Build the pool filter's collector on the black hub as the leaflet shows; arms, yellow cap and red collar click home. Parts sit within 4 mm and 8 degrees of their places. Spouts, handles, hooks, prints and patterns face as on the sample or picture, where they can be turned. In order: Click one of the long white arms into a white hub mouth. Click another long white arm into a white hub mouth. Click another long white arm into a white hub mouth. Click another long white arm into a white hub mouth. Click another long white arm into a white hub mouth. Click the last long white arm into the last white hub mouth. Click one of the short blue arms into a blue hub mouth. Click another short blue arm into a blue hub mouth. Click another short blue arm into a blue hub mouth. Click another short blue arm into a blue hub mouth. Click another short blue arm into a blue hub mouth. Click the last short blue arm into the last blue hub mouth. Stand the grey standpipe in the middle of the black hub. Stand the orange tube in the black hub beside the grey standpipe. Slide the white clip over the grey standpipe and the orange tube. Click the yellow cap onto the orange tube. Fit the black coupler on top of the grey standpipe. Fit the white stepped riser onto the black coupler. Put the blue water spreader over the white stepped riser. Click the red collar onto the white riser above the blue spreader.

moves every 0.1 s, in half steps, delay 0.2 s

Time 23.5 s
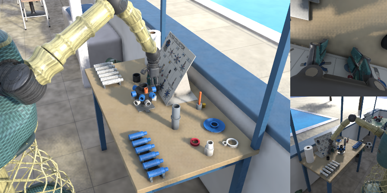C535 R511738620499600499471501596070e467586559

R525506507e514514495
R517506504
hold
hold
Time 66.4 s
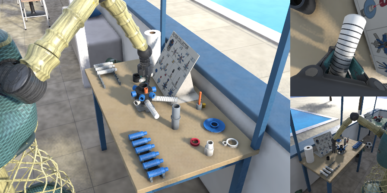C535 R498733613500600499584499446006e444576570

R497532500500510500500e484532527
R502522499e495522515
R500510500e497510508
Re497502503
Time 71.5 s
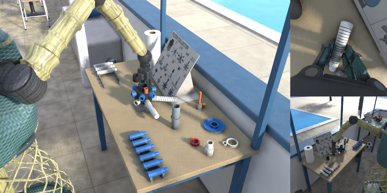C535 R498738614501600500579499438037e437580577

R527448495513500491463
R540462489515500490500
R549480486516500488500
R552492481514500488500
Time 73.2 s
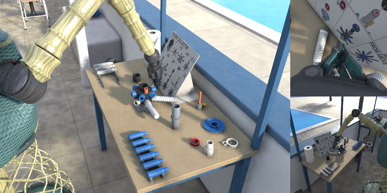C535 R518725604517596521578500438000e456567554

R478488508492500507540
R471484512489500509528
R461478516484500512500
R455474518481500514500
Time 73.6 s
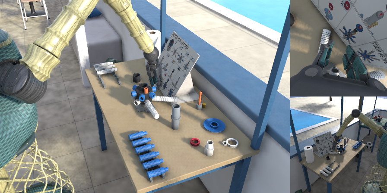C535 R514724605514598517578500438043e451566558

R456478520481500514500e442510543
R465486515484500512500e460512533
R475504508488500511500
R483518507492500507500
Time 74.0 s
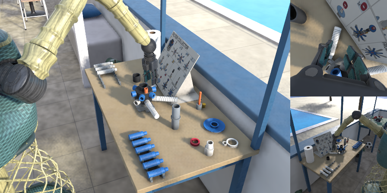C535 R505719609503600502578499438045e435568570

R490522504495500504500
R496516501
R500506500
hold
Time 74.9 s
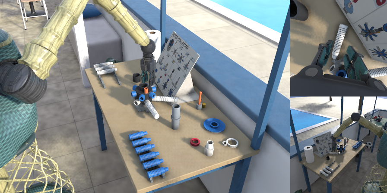C535 R503723610499600499578500438045e435572573

R498544501
R498558501
R497558500
R498548501
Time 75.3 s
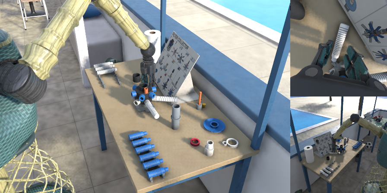C535 R502730610499600499578500438045e436575575

R498534501
R498524501
hold
R499502498
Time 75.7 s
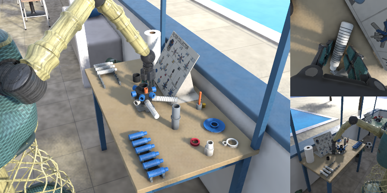C535 R502739611499600499578500438045e440583577

hold
R499500498500500500460
R500500500500500500460
R500500500500500500460
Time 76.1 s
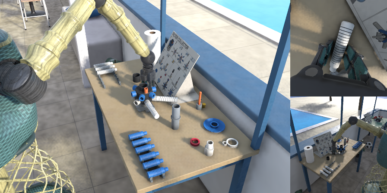C535 R502740610499600499578500438045e440584578

hold
hold
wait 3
R500490500503500497500
R503480500506500495500
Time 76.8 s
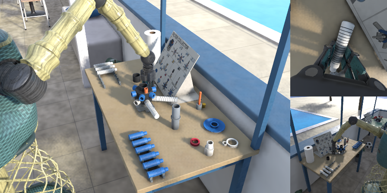C535 R502740610499600499578500438027e440584578

R508468501509500492500
R515460502512500489500
R524456500514500488500
R533458498516500488500
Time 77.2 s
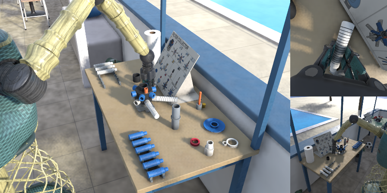C535 R504734611505600505578499438027e441577574

R540462494516500488500
R545466490515500490500
R538478483511500491500
R531488475506500495500
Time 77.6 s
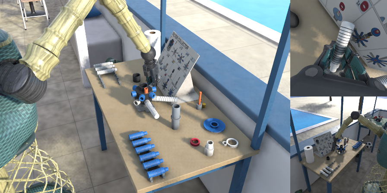C535 R512726609514598517578500438027e448569563

R519496476503500497500
R511498482
R505500490
hold
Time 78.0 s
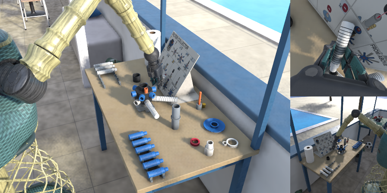C535 R517725605516597520578500438027e454567557

hold
hold
hold
R497502497495500504500
R496506495489500509500e483514526
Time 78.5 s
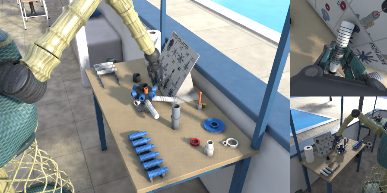C535 R518725604516597520578499438027e454567557

R495508497487500509500
R496508495487500509500
R493508492487500509500
R494508490487500509500
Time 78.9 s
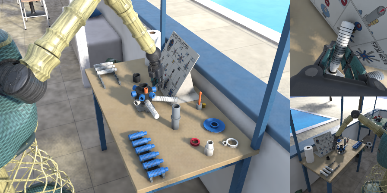C535 R517726604512598514578499438027e451569561

R492508491488500511500
R492508488488500511500
R492506488488500508500
R489506488491500505500
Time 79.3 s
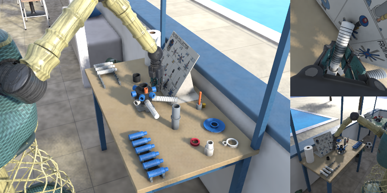C535 R515728602503600503578500438027e447575568

R489502488
R491502487498498501500
R491502487
R491502487
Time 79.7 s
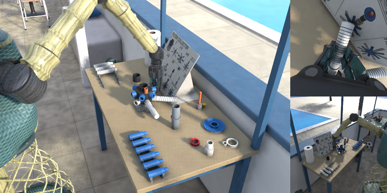C535 R514729600500600498578499438027e445576570

hold
hold
R498502494
R502502499
R503502500
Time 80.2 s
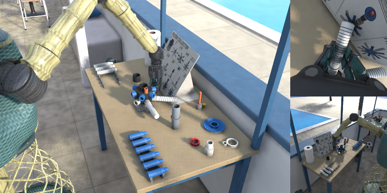C535 R514729600500600498578499438027e445576570

hold
hold
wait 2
R502500499500500500510
hold
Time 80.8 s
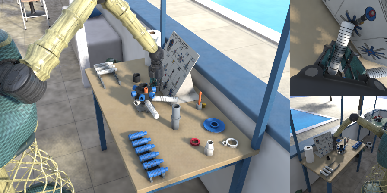C535 R514729600500600498578499438027e445577570

R500498500
R497496500
R497488500
R500478500
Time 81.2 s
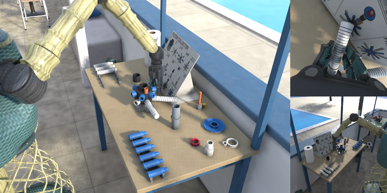C535 R514729600500600498578499438037e445576570

R498460501
R493446504500496500500
R479444516500484500500
R464456529500470500500e477468489
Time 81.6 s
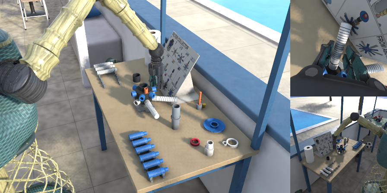C535 R514721601500600498579499439037e442571569

R449476545500454500500e478476493
R437490555500442500500e477484499
R428494563500434500500e479488503
R420494567500428500500e479488503
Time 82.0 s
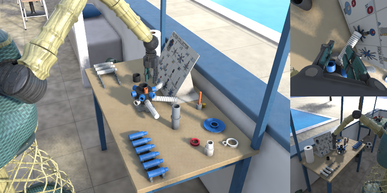C535 R504715610500600499594499467037e436565567

R419494568500426500500e480490504
R419496568500428500500
R420496570501428502500
R420496570501428502500
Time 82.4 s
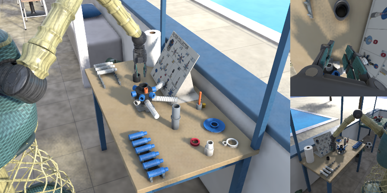C535 R486714624501600498598499521037e431564569

R420494567501428502500
R419494568501428502500
R420494567500428500500e494508508
R420496567500428500500
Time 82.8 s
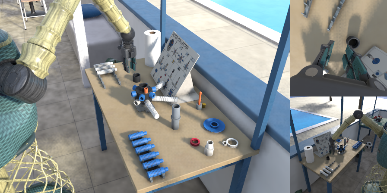C535 R471713638501600499577500564037e428564571

R420496567501428502500
R419496568501428502500
R420496567498428501500
R422496566500430500500
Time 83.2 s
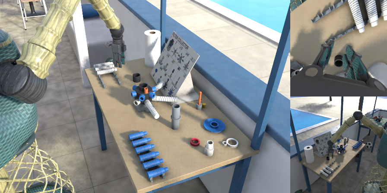C535 R454712653500600499532500595037e426566573

R429496559500436500500
R438500551500444500500e500528518
R455514540500458500500
R470528526501472502500
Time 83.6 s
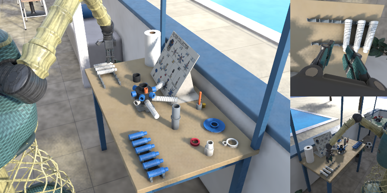C535 R438712666501600498481502598037e424572578

R483528514501486502500
R494518505
R497508500
hold
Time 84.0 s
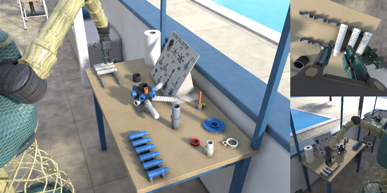C535 R432717672500600498463502593037e424579582

R502500499500500500500
hold
R500500500
hold
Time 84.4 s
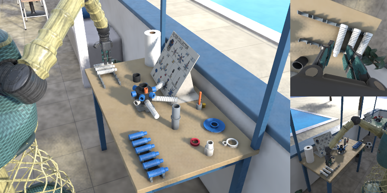C535 R432717672500600499463501593037e424579582

hold
R499508498
R500518500
R500536500
R498550501
R499560498
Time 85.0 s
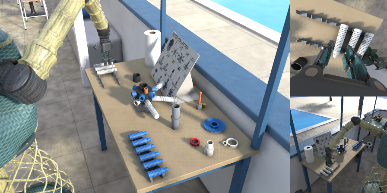C535 R432721672500600499463501593037e424581584

R500560500
R500554500
R500540500
R500528500
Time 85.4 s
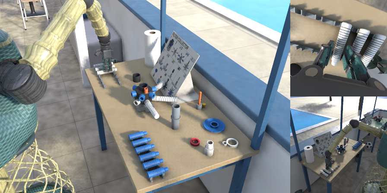C535 R432733672500600498463502593037e424588587

R500516500
R499508498
hold
hold
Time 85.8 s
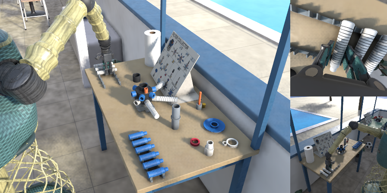C535 R432739672500600499463501593037e424593589

R500500500500500500463
R500500500
hold
hold
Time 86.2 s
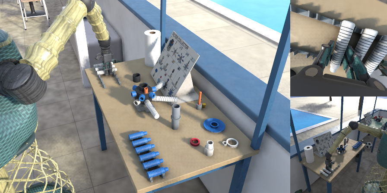C535 R432739672500600499463501593030e424593589

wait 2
R500488500
R502474499
R503456495500504500500e507468483
R509446486500510500500
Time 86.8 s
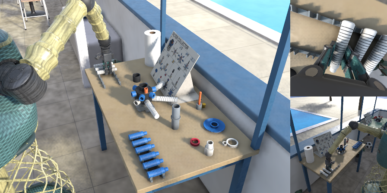C535 R432736672500600499463501593027e424591588

R528452468500526500500
R546466446500542500500
R566478426500558500500
R577484414498570501500
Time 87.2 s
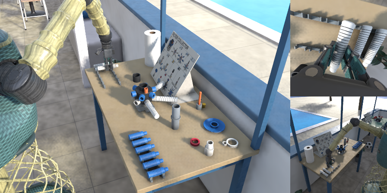C535 R438727665501600499482501598027e425581583

R581486408498574501500
R581484405500576500500e518454463
R581484405500576500500e519458464
R583484406499576498500e515466468
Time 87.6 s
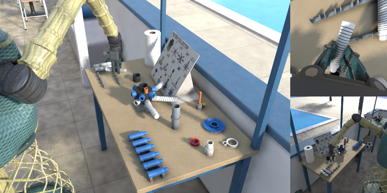C535 R455723645500600499536501593027e429570575

R581486408497574500500e513470470
R578488410497570500500e514476474
R571498420499562498500
R555514433499550498500
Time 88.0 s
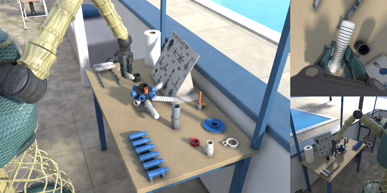C535 R473720624500600499580501559027e433563568

R536534453499530498500
R520546472500514500500
R508540485
R503524492
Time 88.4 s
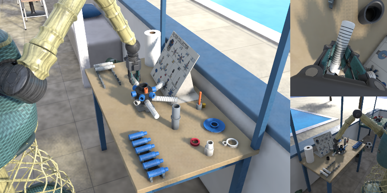C535 R481726613500600499593501537027e438566567

hold
hold
R498498501
hold
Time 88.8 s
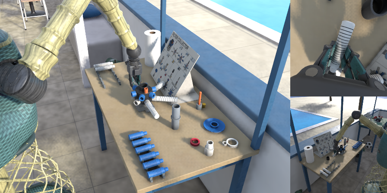C535 R482730612500600499593501537027e439568568

hold
R502500493
R504500486
R507500481
R508498479
R508498479
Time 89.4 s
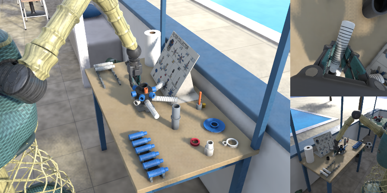C535 R483730610500600499593501537027e441567566

R507498481497500500500
R507502481
R505500482500500500500
R505500485
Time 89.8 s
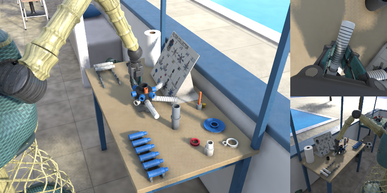C535 R484730606500600498593501537027e442566565

R507500483
hold
R507502486
R507502486
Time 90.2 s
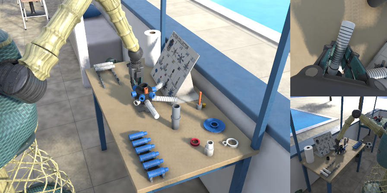C535 R485730604500600499593501537027e443566564

hold
hold
R505502493
R500502500
R501502502
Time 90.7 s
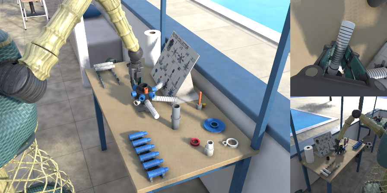C535 R485730604500600499593501537027e443566564

R500502503
R500502500
hold
R498502501
hold
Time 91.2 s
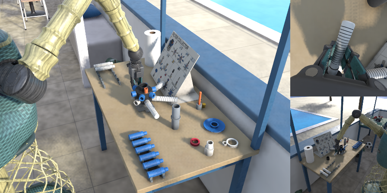C535 R485730604500600499593501537027e443566564

hold
R498500501500500500510
R502500499
hold
R500496500
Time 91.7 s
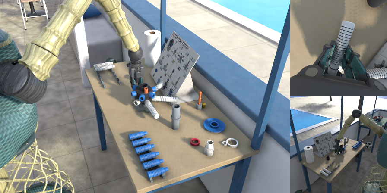C535 R485730605500600499593501537037e443566564

R498488501
R498478501
R498460501
R495446504500498500500e483464480
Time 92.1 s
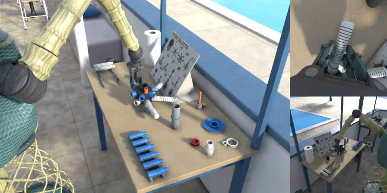C535 R485727605500600499593501537037e442564563

R483446520500488500500e478466484
R470456539500478500500e472478495
R453474562500466500500e470494511
R441486581500454500500e472506522
